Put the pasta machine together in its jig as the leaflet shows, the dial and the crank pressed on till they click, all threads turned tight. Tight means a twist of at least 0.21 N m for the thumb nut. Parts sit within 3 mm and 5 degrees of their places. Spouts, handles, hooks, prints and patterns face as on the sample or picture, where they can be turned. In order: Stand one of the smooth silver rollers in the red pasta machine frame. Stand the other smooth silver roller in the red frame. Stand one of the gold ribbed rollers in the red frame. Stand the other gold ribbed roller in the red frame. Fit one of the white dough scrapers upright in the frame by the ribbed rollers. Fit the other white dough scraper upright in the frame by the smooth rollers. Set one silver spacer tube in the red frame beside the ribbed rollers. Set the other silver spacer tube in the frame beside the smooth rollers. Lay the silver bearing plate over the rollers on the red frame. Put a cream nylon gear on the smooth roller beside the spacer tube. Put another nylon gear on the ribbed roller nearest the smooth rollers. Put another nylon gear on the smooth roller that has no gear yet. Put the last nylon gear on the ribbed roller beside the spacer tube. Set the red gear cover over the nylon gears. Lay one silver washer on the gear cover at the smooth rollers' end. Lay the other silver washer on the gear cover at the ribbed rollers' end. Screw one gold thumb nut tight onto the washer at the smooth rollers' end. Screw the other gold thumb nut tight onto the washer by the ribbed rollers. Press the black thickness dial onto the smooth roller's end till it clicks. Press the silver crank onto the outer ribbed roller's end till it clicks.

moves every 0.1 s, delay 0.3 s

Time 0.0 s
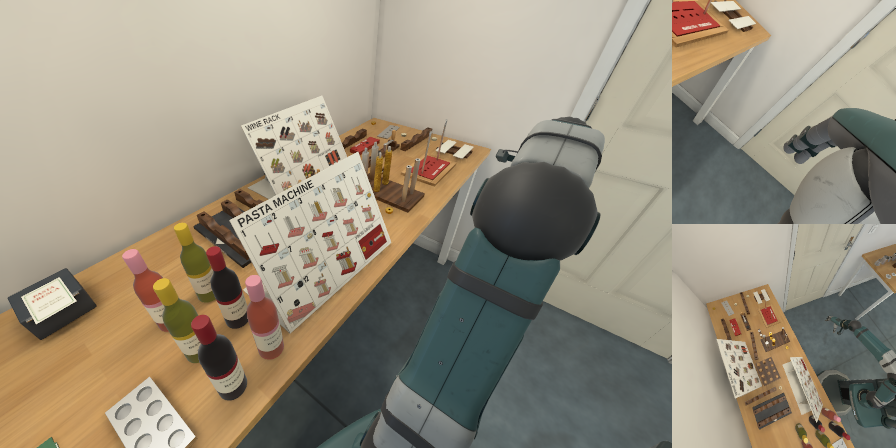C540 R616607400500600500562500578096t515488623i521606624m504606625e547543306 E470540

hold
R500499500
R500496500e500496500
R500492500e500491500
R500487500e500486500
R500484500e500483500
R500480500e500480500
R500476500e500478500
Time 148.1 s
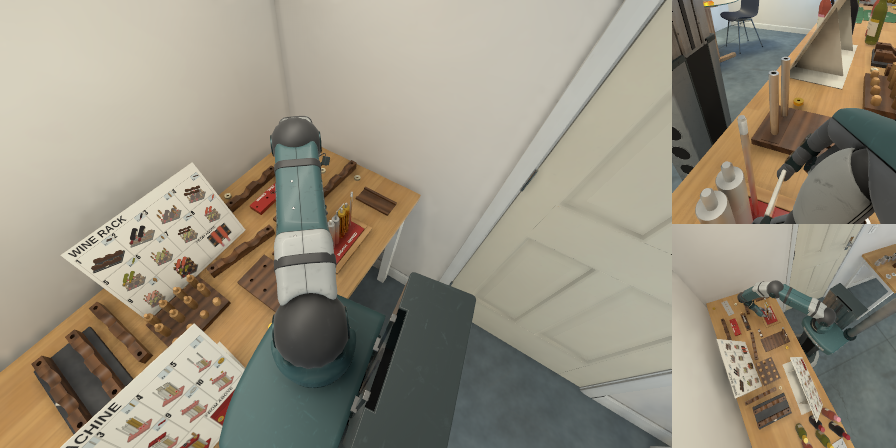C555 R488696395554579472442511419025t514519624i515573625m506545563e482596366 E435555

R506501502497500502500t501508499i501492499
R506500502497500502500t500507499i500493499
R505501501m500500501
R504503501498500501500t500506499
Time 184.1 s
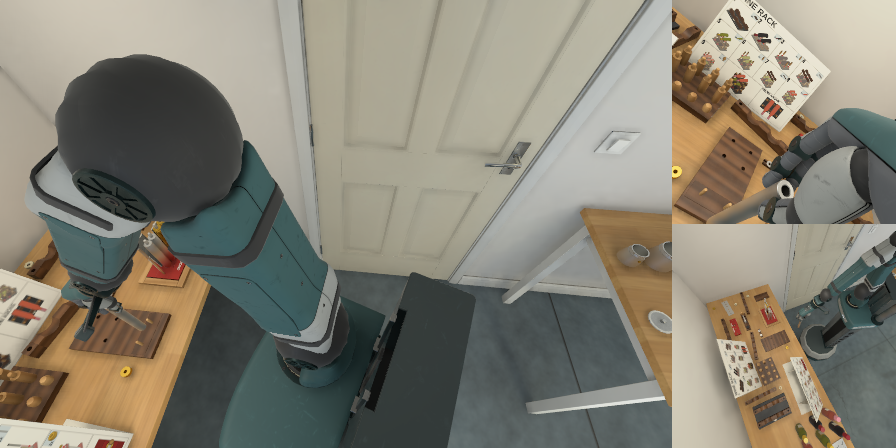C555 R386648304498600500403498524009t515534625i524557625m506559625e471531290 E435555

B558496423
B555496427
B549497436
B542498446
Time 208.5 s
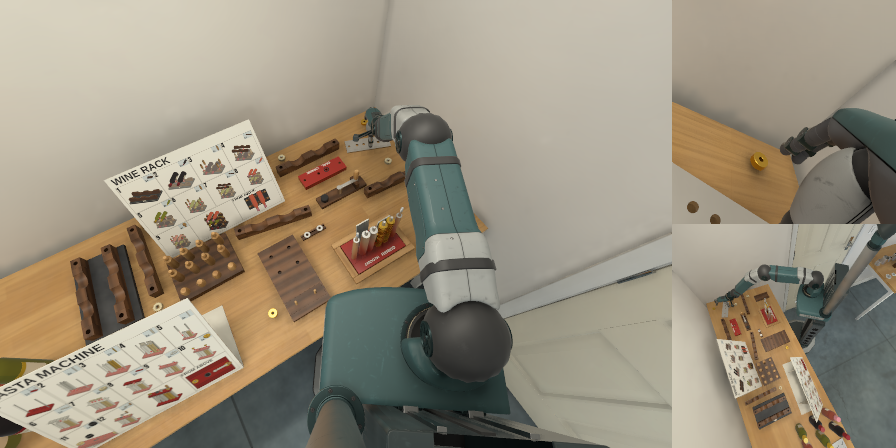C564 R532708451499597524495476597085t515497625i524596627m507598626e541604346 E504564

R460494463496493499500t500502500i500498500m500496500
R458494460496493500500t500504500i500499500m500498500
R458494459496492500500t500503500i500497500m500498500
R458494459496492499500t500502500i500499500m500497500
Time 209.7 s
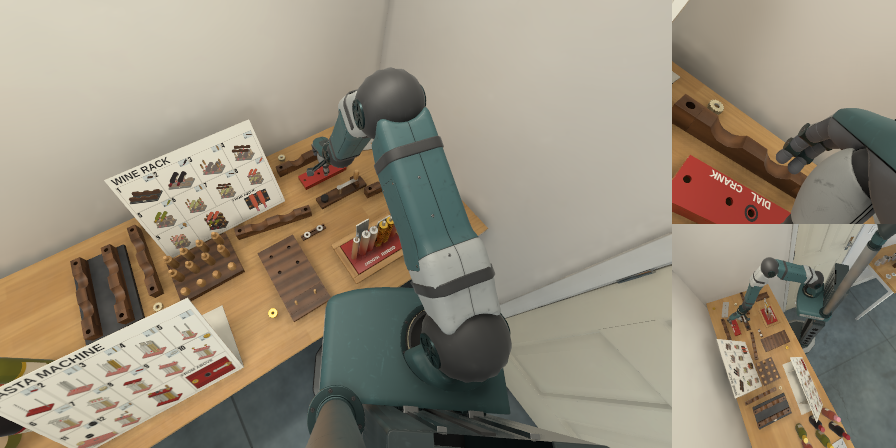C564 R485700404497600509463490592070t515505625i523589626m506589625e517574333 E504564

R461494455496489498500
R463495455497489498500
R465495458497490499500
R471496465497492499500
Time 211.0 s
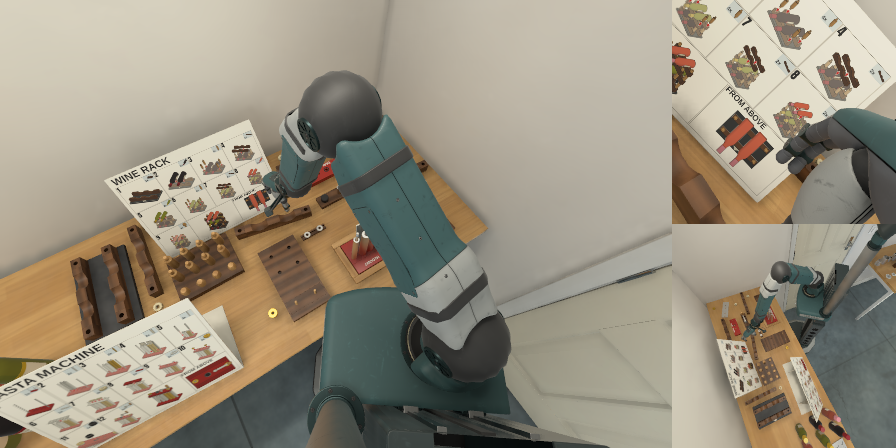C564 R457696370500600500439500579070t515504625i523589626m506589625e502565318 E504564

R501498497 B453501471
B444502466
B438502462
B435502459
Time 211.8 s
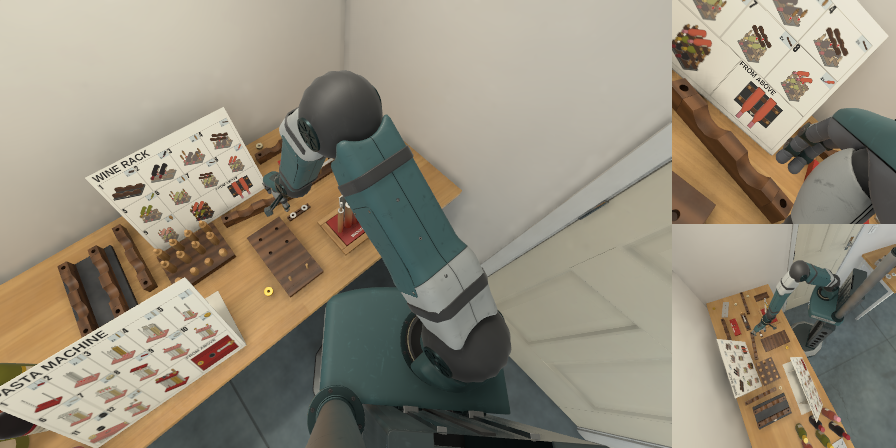C564 R457696370500600500439500579070t515504625i523589626m506589625e503565315 E504564

B471501481
R499501501 B485500491
B500500496
B514500495
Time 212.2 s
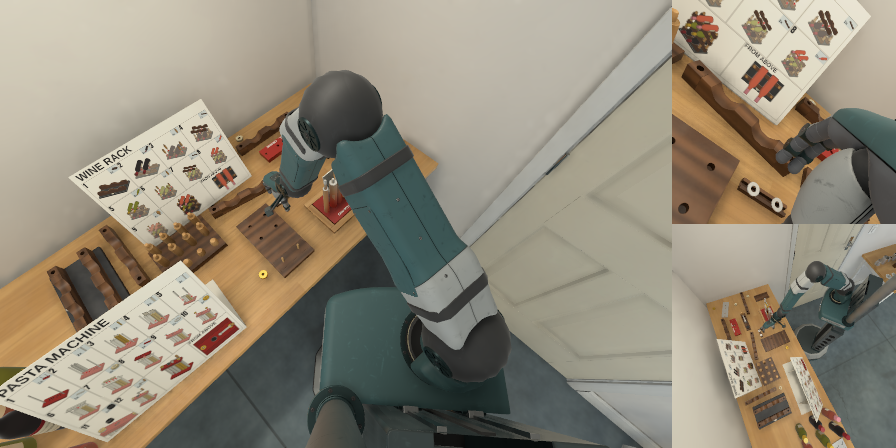C564 R458696370500600500439500579070t515504625i523589626m506589625e502565317 E504564

R500501502 B526500489
B537500483
B547499479
B556499476
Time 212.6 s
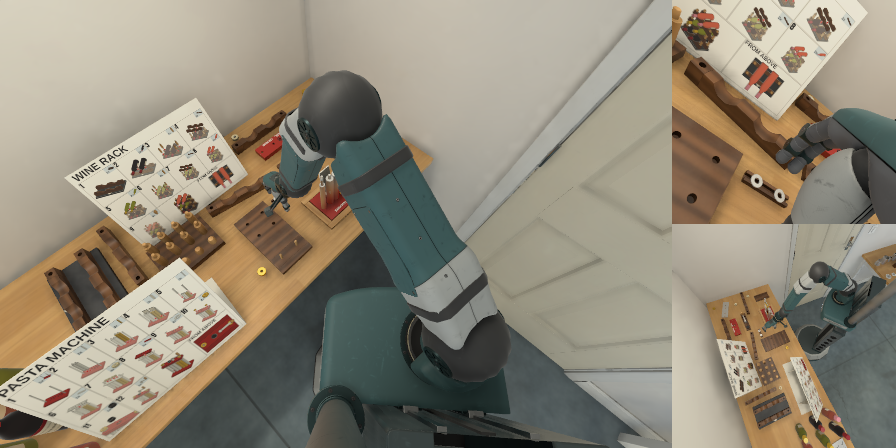C564 R458696370500600500439500579070t515504625i523589626m506589625e503565320 E504564

R501500502 B563499475
B567498474
B569498472
R500500500 B568498474
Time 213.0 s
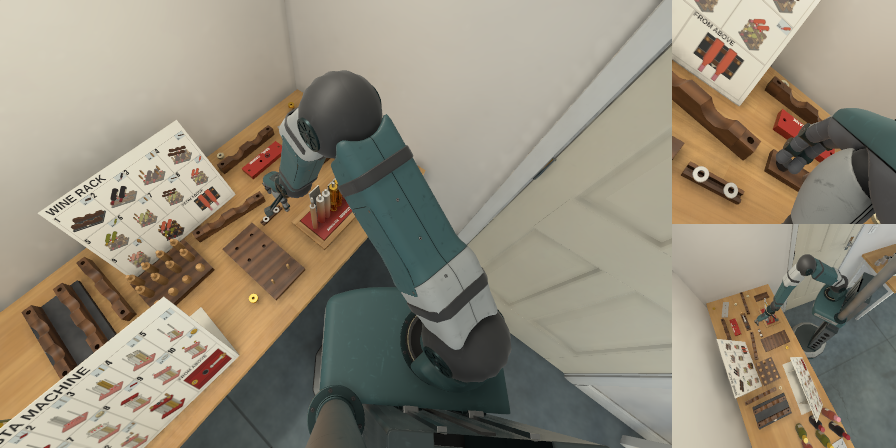C564 R457696370500600500439500579070t515504625i523589626m506589625e503565322 E504564

B566499476
B561499477
B555499479
B545499481
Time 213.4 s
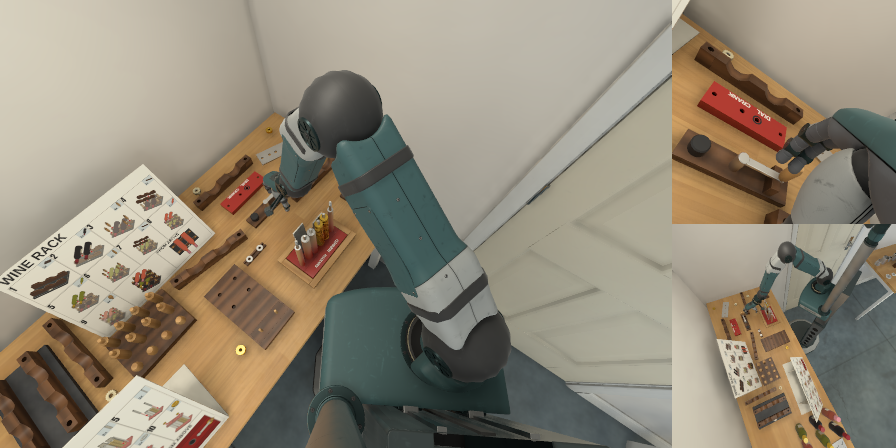C564 R457696370500600500439500579070t515504625i523589626m506589625e503565321 E504564

B535499486
R500499498 B523499491
B511500497
hold
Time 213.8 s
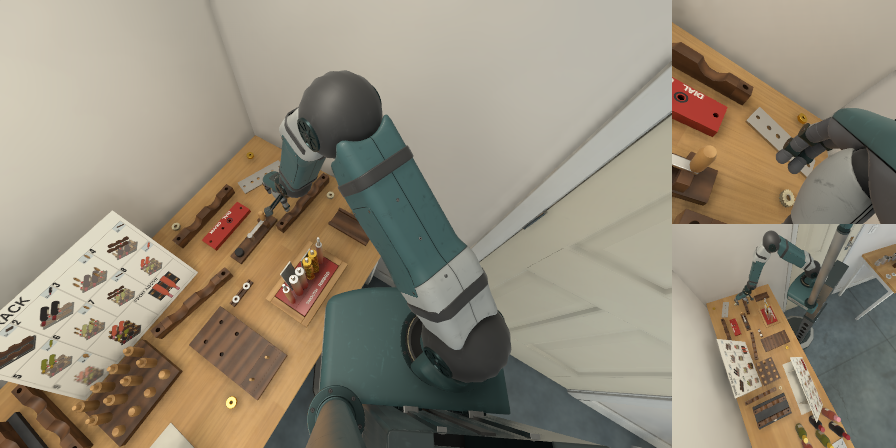C564 R457696369500600500439500579070t515504625i523589626m506589625e502565319 E504564

hold
hold
hold
R497497504
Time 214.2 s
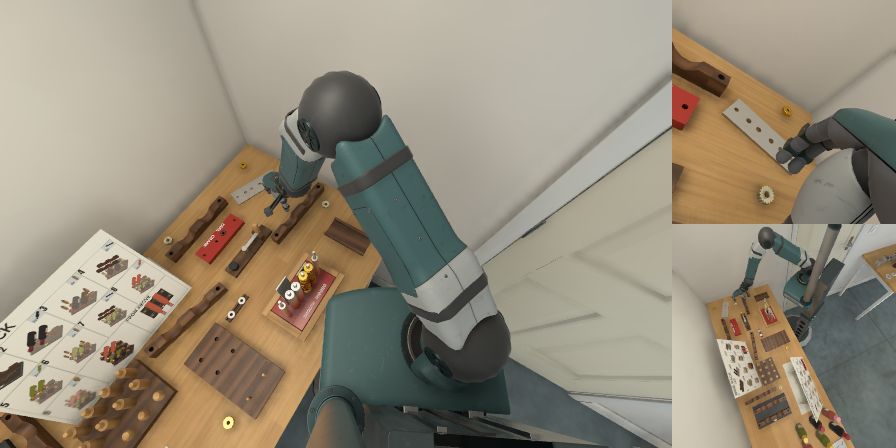C564 R457696370500600500439500579070t515504625i523589626m506589625e502565318 E504564

R492495508
R485500516
R478508525
R471514533500499500500
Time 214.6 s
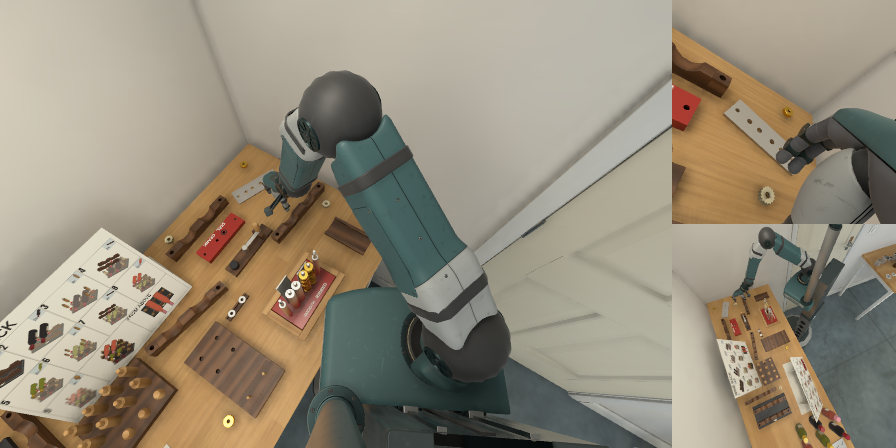C564 R456695371500600500439500579070t515504625i523589626m506589625e502565318 E504564

R466517538
R464518540
R463518541
R466517538
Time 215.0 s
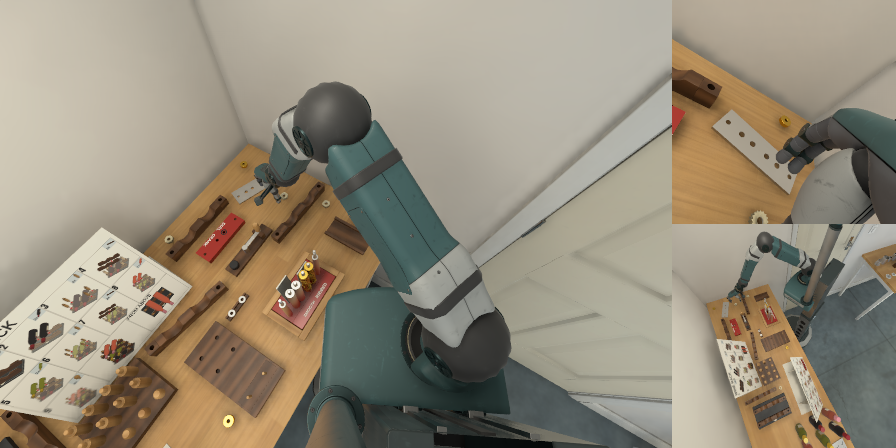C564 R447699382500600500438501579070t515504625i523589626m506589625e498576322 E504564

R470516533
R479516524
R487515515
R494510506501499500500
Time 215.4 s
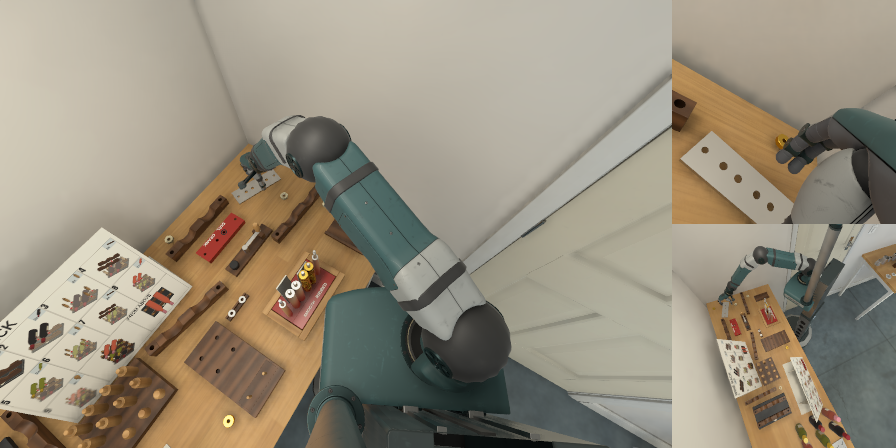C564 R432706398500600499438501579070t515504625i523589626m506589625e493597327 E504564

hold
R500500500
hold
hold
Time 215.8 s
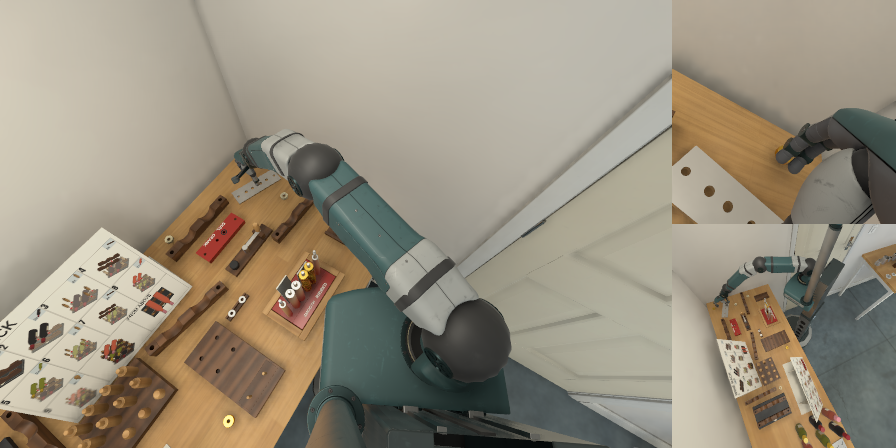C564 R427711403501600500437501578070t515504625i523589626m506589625e492606328 E504564

hold
R502511501500501500500
R504523502
R504533502
R502534502
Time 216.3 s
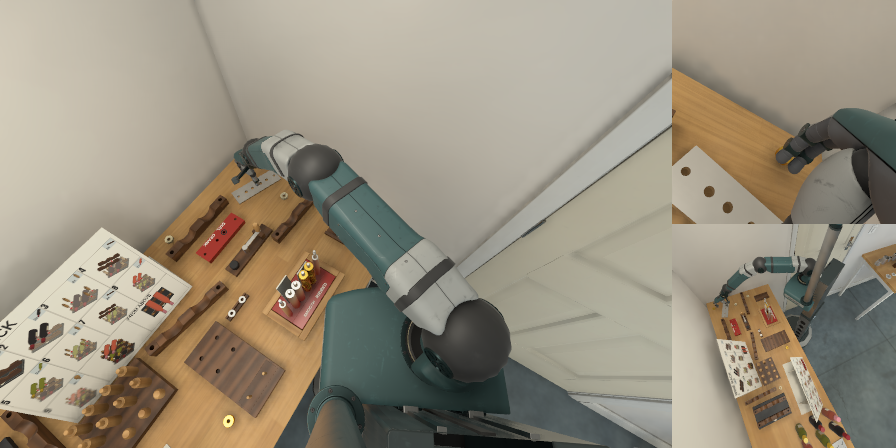C564 R427711403500600500437500578070t515504625i523589626m506589625e492607328 E504564

R501530500
R500522500
R500511500
hold
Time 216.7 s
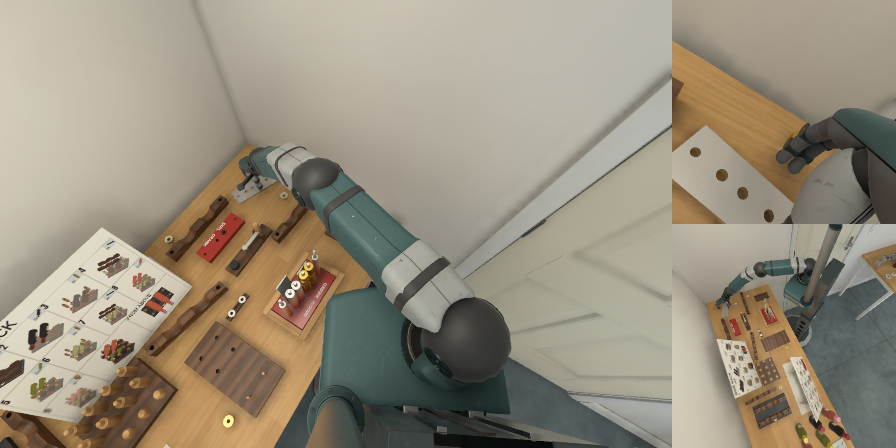C564 R429724404501600500438501579070t515504625i523589626m506589625e493621328 E504564

Ri501501500
hold
Rt500505500i500496500m500495501
Ri500496500
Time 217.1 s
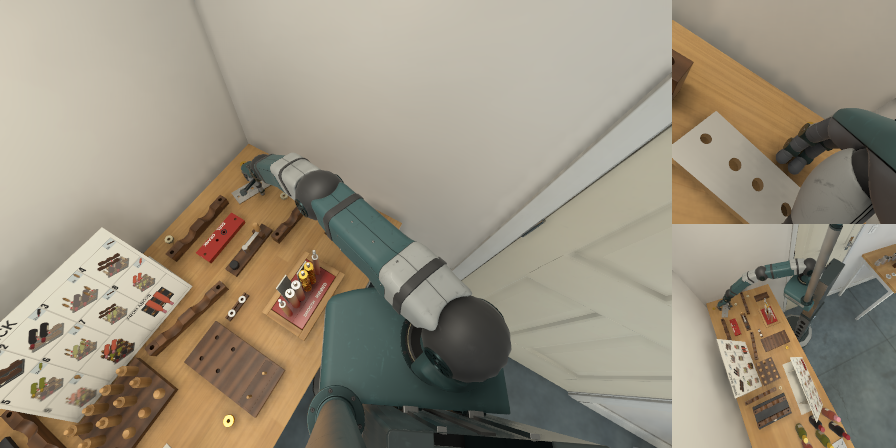C564 R428728404500600500438500578070t515504625i524589626m506588625e493624328 E504564

Ri500496500m500495500
Rt500504500i500496500m500495500
Rt500504500i500496500m500495500
R501503499t500504500i500496500m500495500
Rt500504500i500495500m500495500
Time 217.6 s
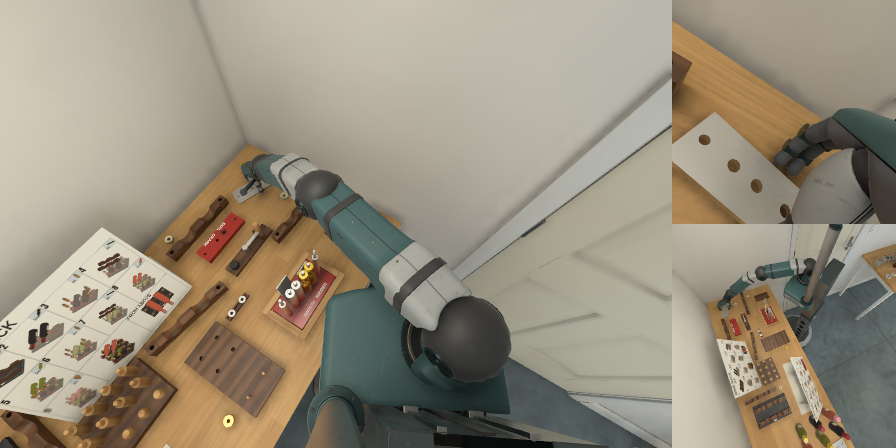C564 R428728404500600501438499578062t515508624i524585626m507585625e493624328 E504564

Rt500504500m500495500
Rt500499500i500495500m500495500
Rt500505500i500498500m500498500
Rt501517498i499493499m500493498
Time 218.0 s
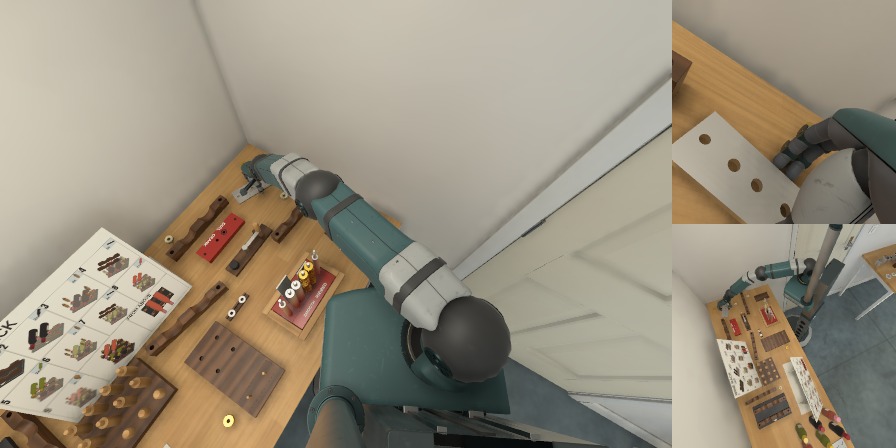C564 R428728404500600500438500579055t515510625i524581626m507580625e493624328 E504564

Rt502529495i499488498m499488497
Rt502528495i499487498
R501502499t501521497i499490499m500490498
R501503499t501516498i499491499m500492499
R501503499t501515497i499493499m500491498
R501502499t501516497i499493499m500490498
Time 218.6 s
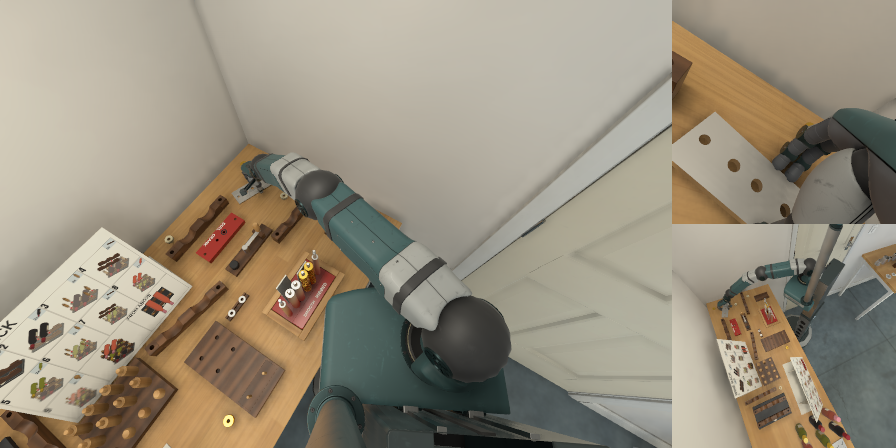C564 R428727405500600500438500579042t516519624i524575625m506577625e493624328 E504564

Rt501517497i499492499
R501501499t501518496m500489498
R501500499t501520496i499491499
R501499499
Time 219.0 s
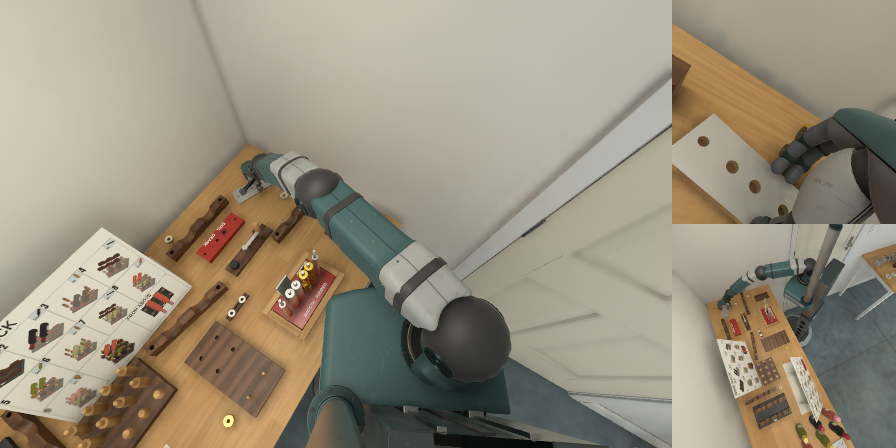C564 R428727404500600500438500579042t515519624i523574625m506576625e493623328 E504564

R501497499t502522495i499490498m500488497
R500494500
R500491500t503524494m500487496
R500489500
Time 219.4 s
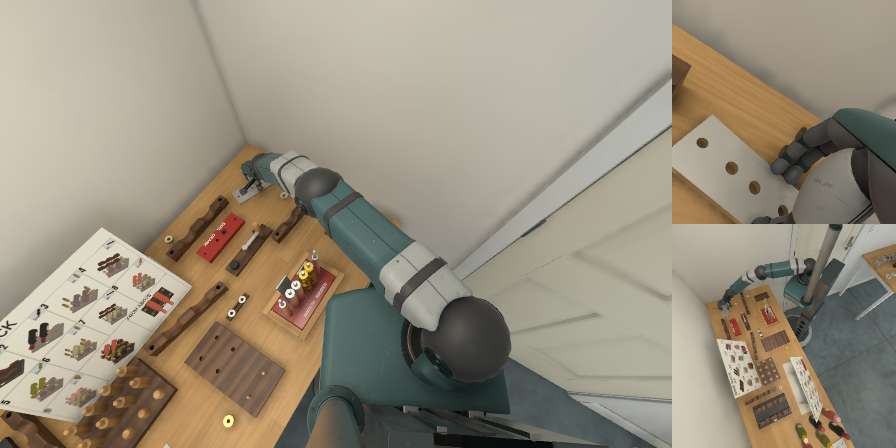C564 R429727404500600500438500579041t514519624i523574625m506576625e493622328 E504564

R500488500t503526493i499489497m499486495
R500490500
R500493500t503527492i499488497m499485495
hold
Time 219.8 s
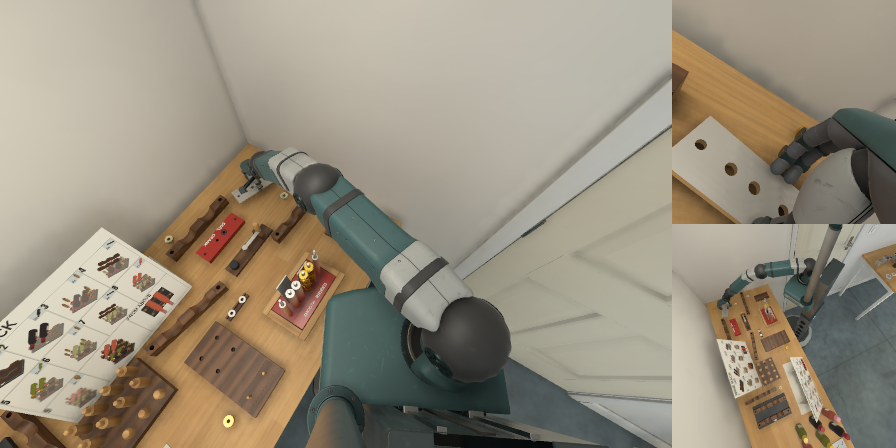C564 R429723404500600500438500579041t514519624i523573625m507576625e493618328 E504564

hold
hold
R500489495
R500480489500499500500
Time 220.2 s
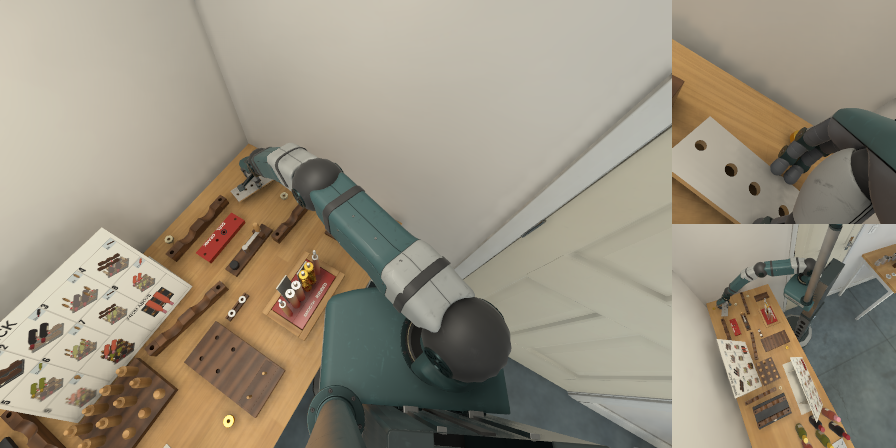C564 R429721404500600500438500579041t514519624i523573625m506576625e493616328 E504564

R500476476500498500500
R500479463500497500500
R500478454500495500500
R500477450500494500500
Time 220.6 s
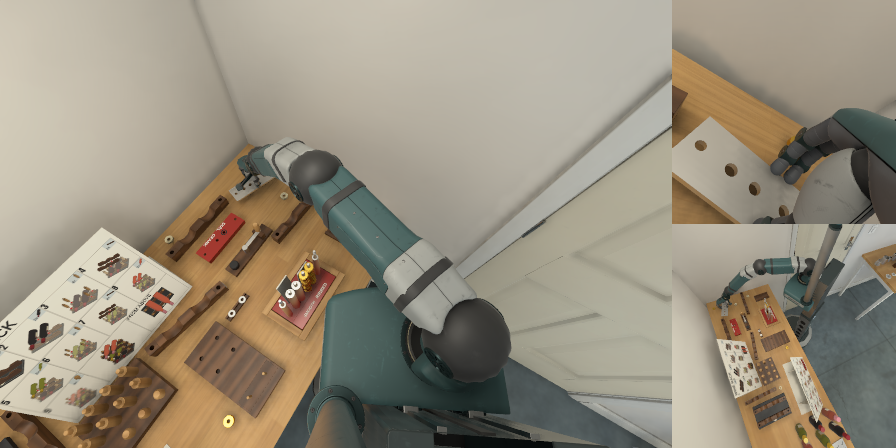C564 R429715399500600500437500578041t514519624i523573625m506576625e492606327 E504564

R500477448500494500500
R500476447499494500500
R500476447499494500500
R500476447499493500500
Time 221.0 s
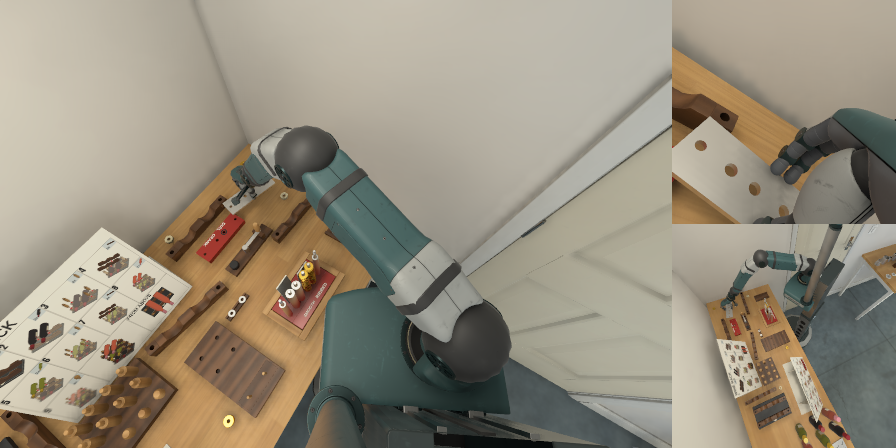C564 R429706380499600501431499573041t514519624i523573625m506576625e490586320 E504564

R500477447499493499500
R501477446499492499500
R501477446500492500500
R501477446500492500500
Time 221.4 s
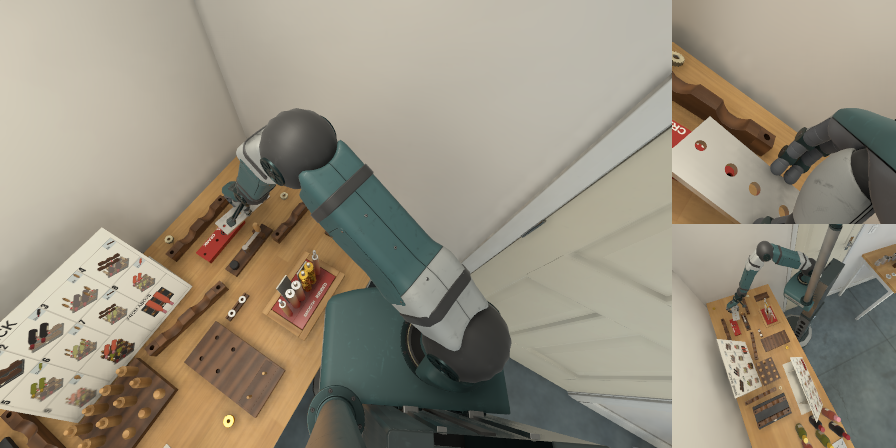C564 R429697358499600500425499566041t514519624i523573625m506576625e489570310 E504564

R502477446499492500500
R503478446499492500500
R503478446499491500500
R503478446499490499500
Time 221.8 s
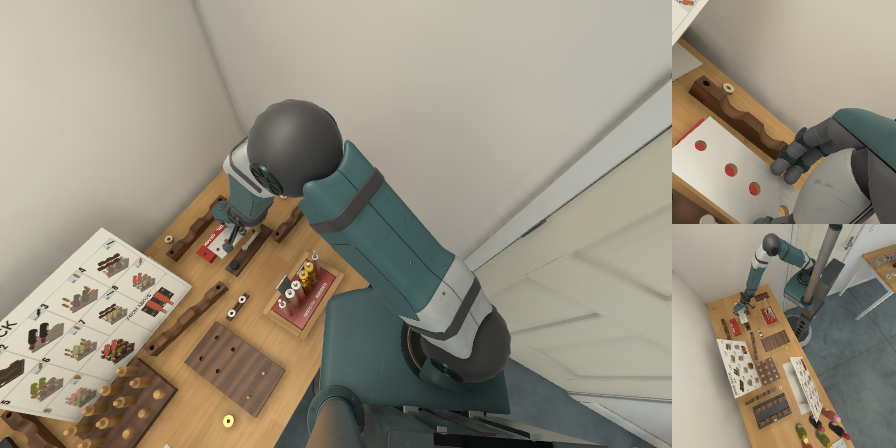C564 R430687337499600501418499557041t514519624i523573625m506576625e491558299 E504564

R504477446499490499500
R505478446499490500500
R505478445500489500500
R504478445500489500500
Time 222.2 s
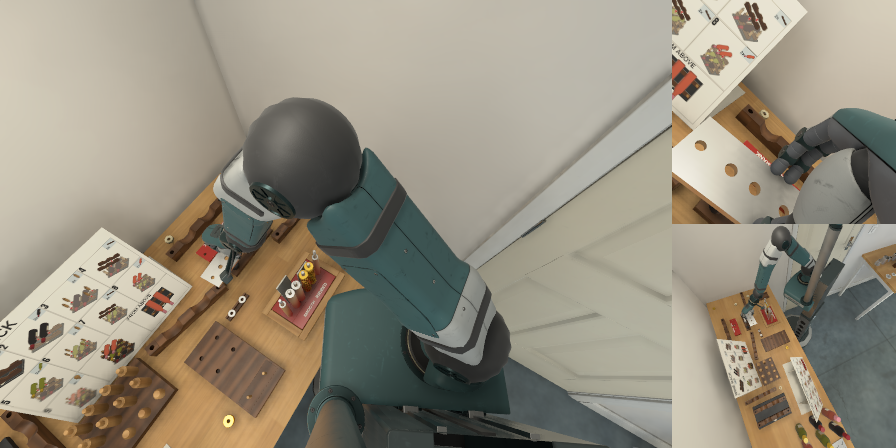C564 R432678316499600500411499546041t514519624i523573625m506576625e495548287 E504564

R504478447499489500500
R504480450499489500500
R503484459499491500500
R501488470499493500500
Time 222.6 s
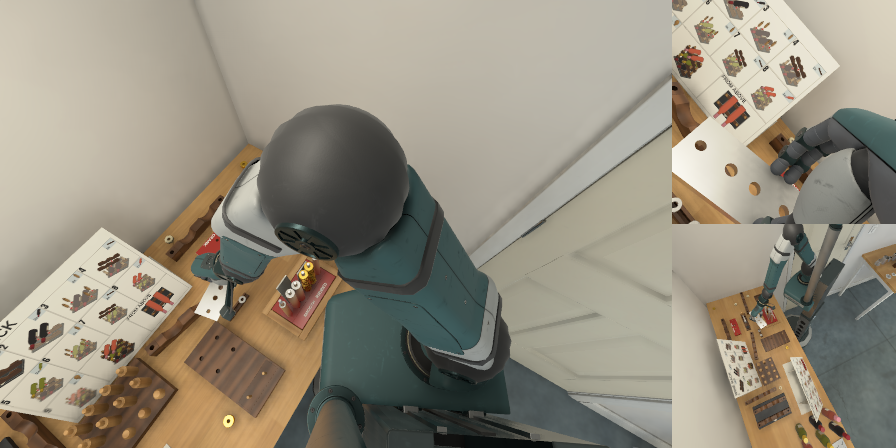C564 R434669294499600500405499532041t514519624i523573625m506576625e502539276 E504564

R500493483
hold
hold
hold
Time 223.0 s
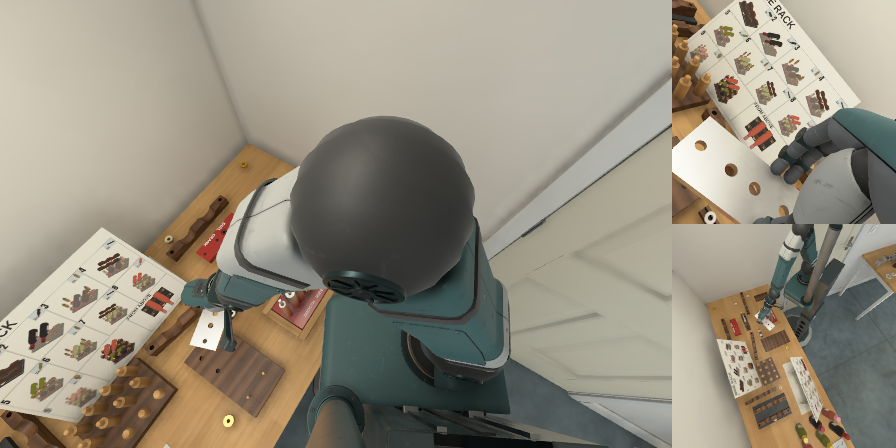C564 R435664282499600500403499523041t514519624i523573625m506576625e507536270 E504564

hold
B493500497
B482500492
B468500485
B456501480
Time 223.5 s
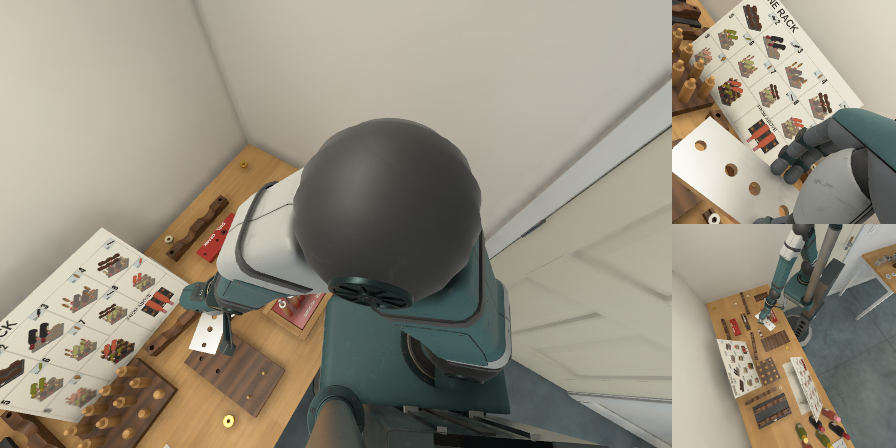C564 R435664282499600499403499523041t514519624i523573625m506576625e507536269 E504564

B446501476
B439501473
B435502472
B433502470
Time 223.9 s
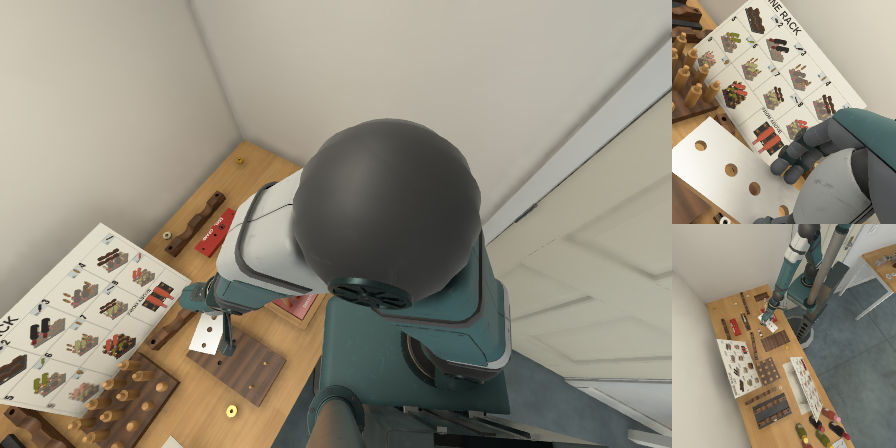C564 R435664281499600499403499523041t514519624i523573625m506576625e507536267 E504564

B435502472
B440501474
B448501476
B457501481
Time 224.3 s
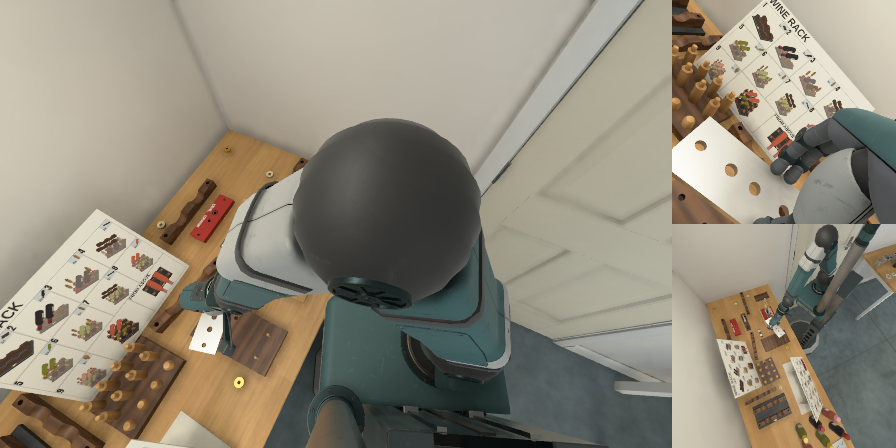C564 R435664282499600499403499523041t514519624i523573625m506576625e507536267 E504564

B469501486
R500500501 B482500493
B497500496
B511500493
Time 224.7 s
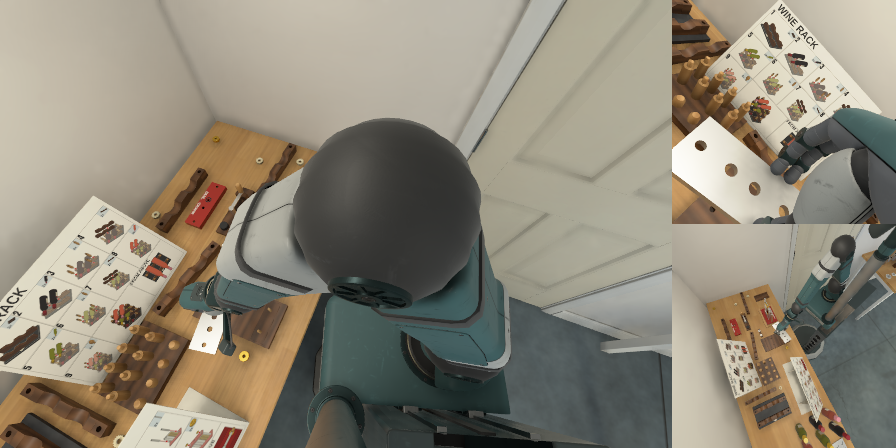C564 R435664282499600500403499523041t514519624i523573625m506576625e507536269 E504564

B526500485
B539499476
B550499468
R501499502 B559498464
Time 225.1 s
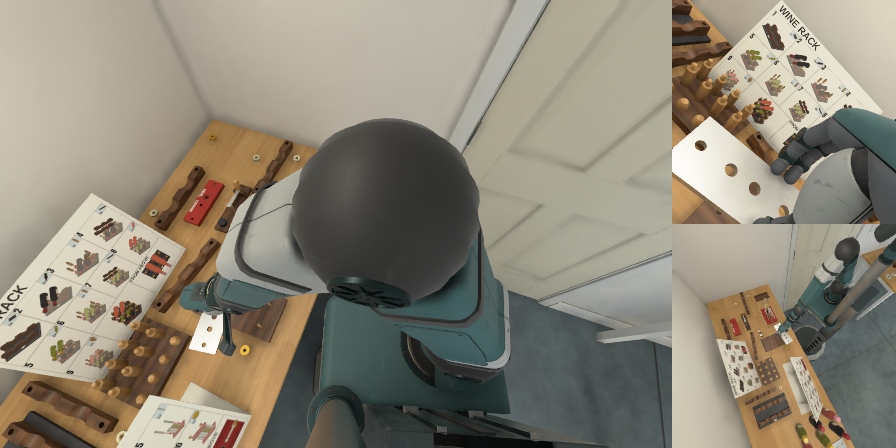C564 R435665282499600500403499523041t514519624i523573625m506576625e507536272 E504564

R501499501 B564498462
B565498462
B563498463
B558498466
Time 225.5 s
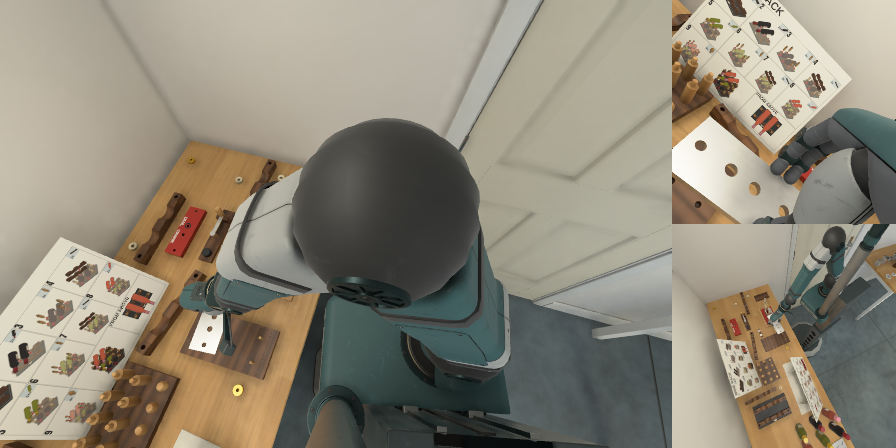C564 R435664282499600500403499523041t514519624i523573625m506576625e508536274 E504564

B549499471
B538499478
B525499485
R500499498
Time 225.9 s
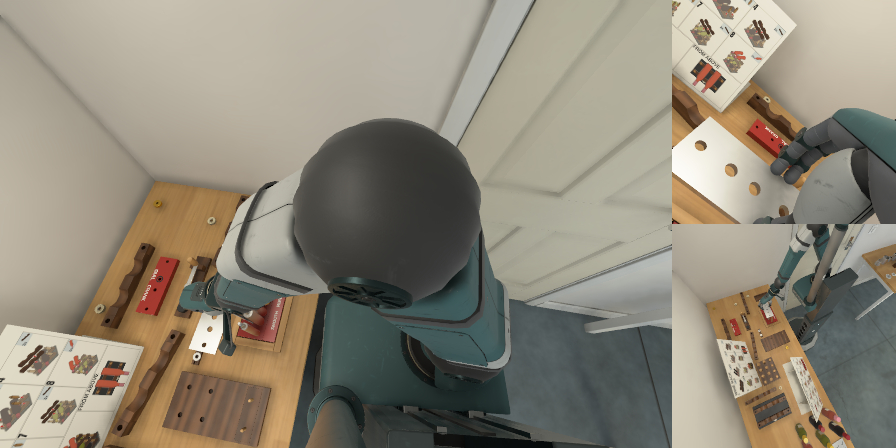C564 R435665281499600499403499523041t514519624i523573625m506576625e507536271 E504564

hold
hold
hold
R501500502500500500500
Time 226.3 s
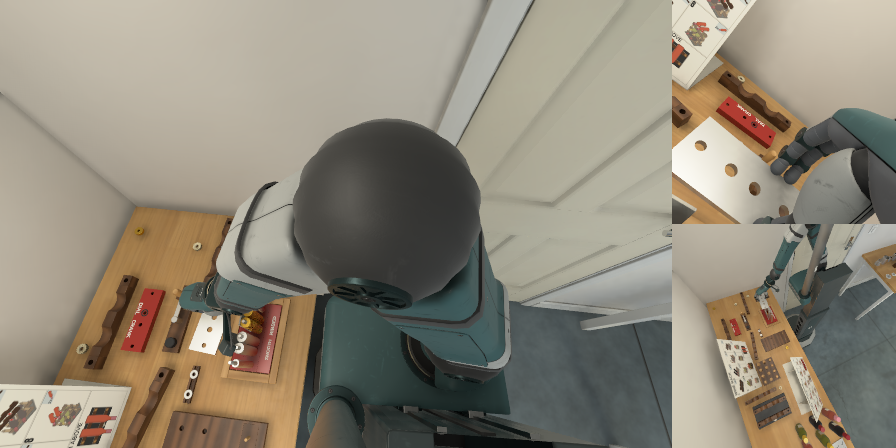C564 R435665281499600499403499523041t514519624i523573625m506576625e507536268 E504564

hold
R500499499
hold
hold
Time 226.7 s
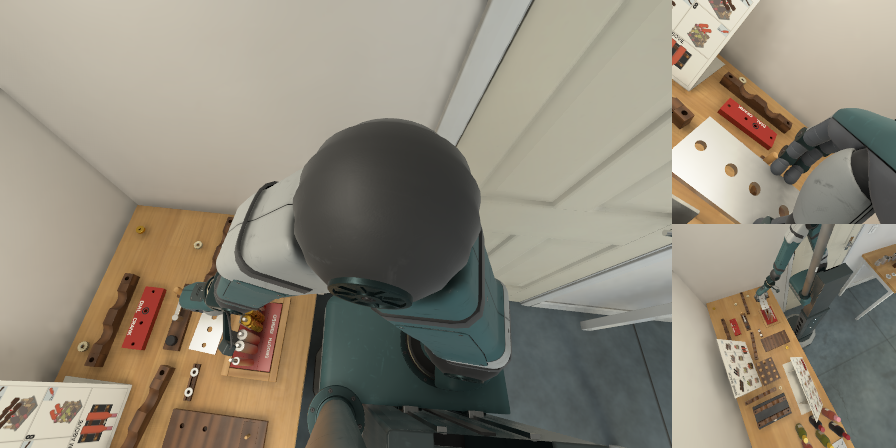C564 R435665281499600499403499523041t514519624i523573625m506576625e507536269 E504564

hold
hold
R503503503500501500500
R506507507500502500500
